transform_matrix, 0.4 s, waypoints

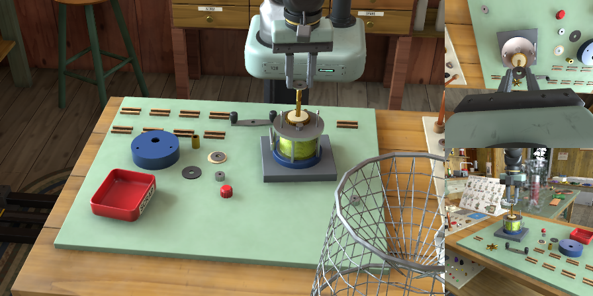R 577 56 202, 0 0 -100, 15 -99 0, 28. Base. Camera 1685 81 855, -79 -13 -59, -14 99 -3
matrix: 0.989 0.146 0.002 0.577 0.146 -0.989 -0.001 0.056 0.002 0.001 -1.000 0.202; gripper: 0.028
base: 0.000 0.000 0.000

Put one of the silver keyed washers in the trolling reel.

matrix: 0.990 0.140 0.003 0.578 0.140 -0.990 -0.002 0.056 0.003 0.002 -1.000 0.182; gripper: 0.021
